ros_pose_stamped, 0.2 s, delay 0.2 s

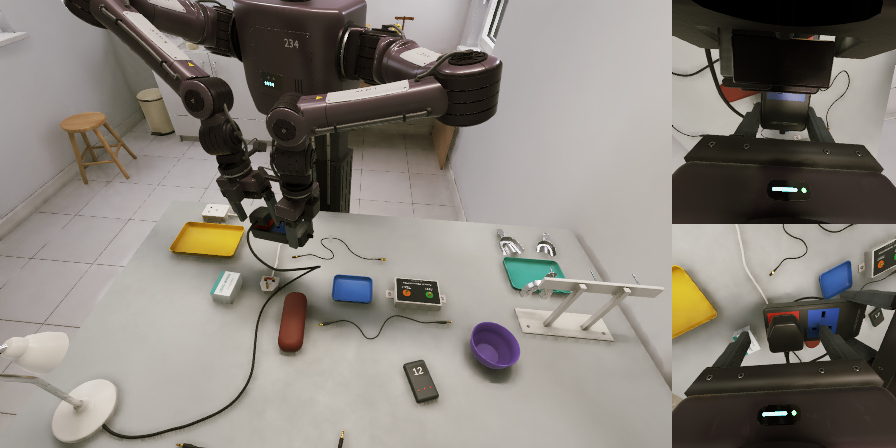R 391 65 224, -1 26 -96, -3 96 26, 100. L 383 175 212, 0 0 -100, -100 0 0, 60. Base. Camera 820 463 745, -65 -30 -70, -43 90 1
right_pose: {position: {x: 0.3910, y: 0.0649, z: 0.2242}, orientation: {x: 0.013, y: -0.991, z: -0.133, w: 0.002}}
right_gripper: {position: 0.0998}
left_pose: {position: {x: 0.3832, y: 0.1748, z: 0.2119}, orientation: {x: 0.707, y: -0.707, z: 0.000, w: 0.001}}
left_gripper: {position: 0.0596}
base: {forward: 0.0000, left: 0.0000, turn_left: 0.000}

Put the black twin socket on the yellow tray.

right_pose: {position: {x: 0.3846, y: 0.0515, z: 0.2395}, orientation: {x: 0.004, y: -0.963, z: -0.269, w: 0.000}}
left_pose: {position: {x: 0.3822, y: 0.1740, z: 0.2064}, orientation: {x: 0.705, y: -0.705, z: 0.052, w: 0.052}}
left_gripper: {position: 0.0498}
base: {forward: -0.0001, left: -0.0001, turn_left: 0.000}
